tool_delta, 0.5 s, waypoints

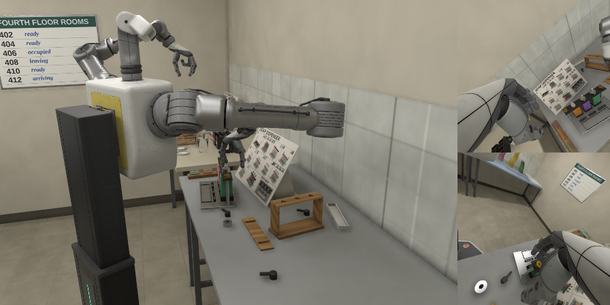R 3 460 1351, 0 100 0, -74 0 67, 72, tips 11 7 134, 26 95 135, 6 95 136, -11 44 71. L -215 145 1768, 0 100 -1, -99 0 -10, 33, tips 14 -26 134, 25 -75 136, 7 -75 135, -11 -44 71. Base. Camera 1550, -1 30 96, 100 3 0

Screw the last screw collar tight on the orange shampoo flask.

R567475687500501448500t501502500i500498500m500499500r500500500 L500499500t500501500i500500500m500499500r500500500 B500500500
